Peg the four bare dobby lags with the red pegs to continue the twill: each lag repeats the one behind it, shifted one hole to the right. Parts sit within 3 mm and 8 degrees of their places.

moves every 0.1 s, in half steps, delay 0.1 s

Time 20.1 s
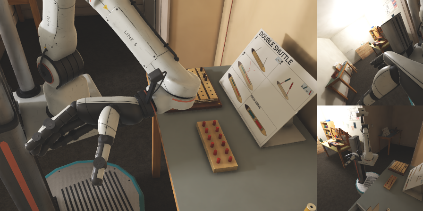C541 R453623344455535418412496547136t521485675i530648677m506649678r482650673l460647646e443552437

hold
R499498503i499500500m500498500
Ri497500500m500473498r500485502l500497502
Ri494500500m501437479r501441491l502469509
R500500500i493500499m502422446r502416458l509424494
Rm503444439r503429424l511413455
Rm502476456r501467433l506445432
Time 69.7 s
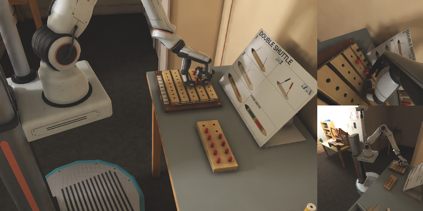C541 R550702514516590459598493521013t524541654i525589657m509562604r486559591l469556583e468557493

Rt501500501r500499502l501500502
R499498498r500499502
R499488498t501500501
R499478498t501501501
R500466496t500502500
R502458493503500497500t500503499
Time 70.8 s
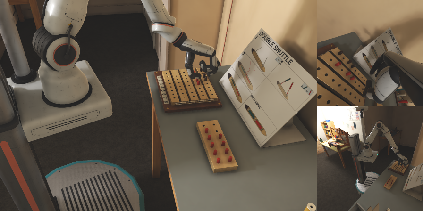C541 R555684503524593473597479516010t525544655i525589657m509562605r486557594l470556585e459544476

R525452418530506478500
R523454411527510481500
R517462402524512485500
R504476396514516493500
R493490394503520501500
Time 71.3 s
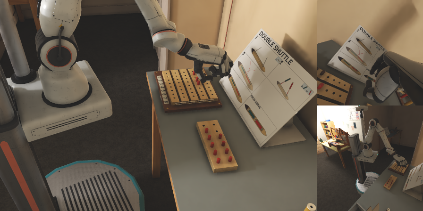C541 R562673480537593494593463501010t525544654i525589657m509562605r486557594l470556585e453538461

R481506409489520510500t500501500
R471522421481520518500
R468530435476520522500
R467532444473520525500
R466536449474518527500
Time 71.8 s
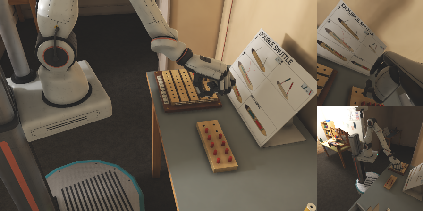C541 R555677457523595477596474488009t525545655i525589657m509562605r486557594l470556585e453538459

R465540451475516526500
R468548452475516524500
R469556456476514522500
R479552472484508514500
R486544486491504510500
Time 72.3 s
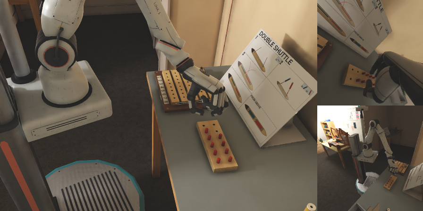C541 R546689443499590457597490477009t525545655i525589657m509562605r486557594l470556585e464543463

R494524496495502504500
hold
hold
hold
hold
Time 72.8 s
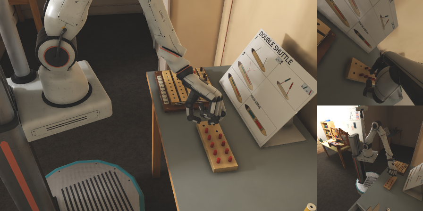C541 R545693442496589454597492476009t525545655i525589657m509562605r486557594l470556585e468545464

hold
R508512499
R516526496
R518536496
R514534497
R506526498
R500518500
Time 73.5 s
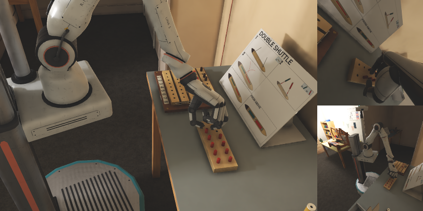C541 R549701441496589454597493476009t525545655i525589657m509562605r486557594l470556585e476551465

R498514501
R500512500
hold
hold
R497498499
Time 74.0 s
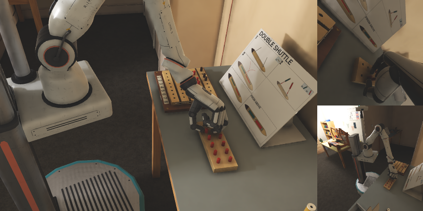C541 R549705441496589454597492476009t525545655i525589657m509562605r486557594l470556585e478553465

Rt500504500i501495500
hold
Ri501495500
Rt499503500i500495500
Ri500495500
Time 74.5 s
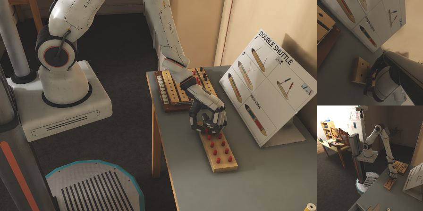C541 R549705441496589454597492476003t525549655i526584657m509562605r486557594l470556585e478553465

Rt500503500i501495500
Rt500499500i500499500
Rt501503498i501496498m500500499r500500498l500500499
Rt501508496i501492495m500500496r500500496l500500496
Rt502512495i502489494m500500495r500500496l501500496
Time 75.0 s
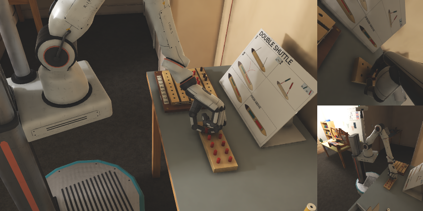C541 R549705441496589454597492476000t524551654i526579656m509562603r486557592l470556583e478553465

Rm500500495r500500496l501501496
Rt502511495i502489495m500500495r500500496l501501496
R498494501m500500496r500500496
R498484501m500500496r500501496l500501497
R499472498m500500496r500501496l500501497
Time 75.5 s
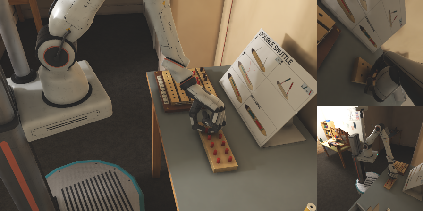C541 R549704442496589454597492476000t525552654i526579656m509562596r486557586l470557578e477552465

R499460498
R499452498m500500496r500501496l500501497
R498452501
R498466501m500501497r499502498l500501498
R498484501
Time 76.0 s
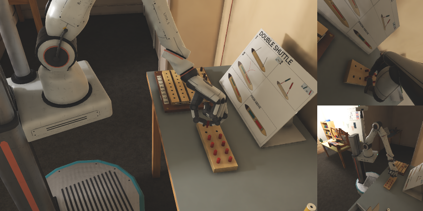C541 R549693441497589454597492477000t525552654i526579656m510562591r486558581l469559574e468546463

R499496498m500502498r499502499l500501499
hold
Rr500502498
R500496506503498497500
R503490520508496493500
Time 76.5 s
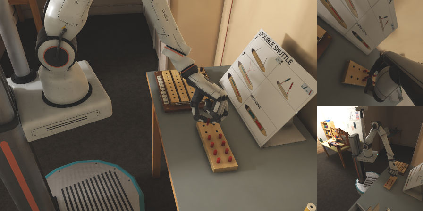C541 R549692442496589455597492477000t525552654i526579656m510564589r486561580l469560572e468545463

R504482535513492489500
R506478547516488486500
R509476559519486482500
R508474569523484481500
R509472576522484479500
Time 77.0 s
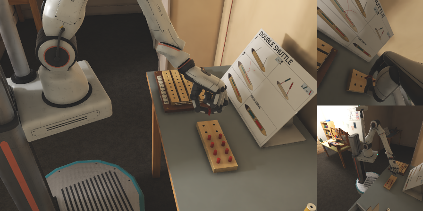C541 R552687455512594468597482485000t525552654i526579656m510564589r486561579l469560572e460541463

R508472580522482479500
R505474590521480482500
R502478593520480484500
R497482595514482486500
R489488598509482490500
